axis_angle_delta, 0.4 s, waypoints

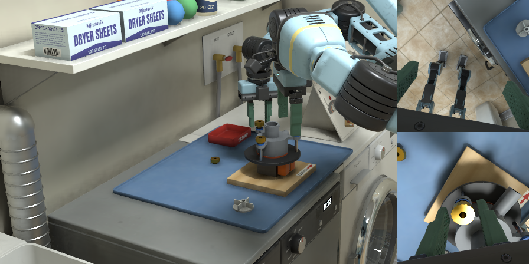R 420 -442 155, 0 0 -100, -99 -10 0, 36. L 432 -20 306, 0 0 -100, 0 -100 0, 110. Base. Camera 735 1301 794, -8 -93 -35, -99 10 -5

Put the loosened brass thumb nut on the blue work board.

right position: 0.0 0.0 0.0; rotation: 0.00 0.00 -1.00 55.5
left position: 0.0 0.0 0.0
base: 0.0 0.0 0.0
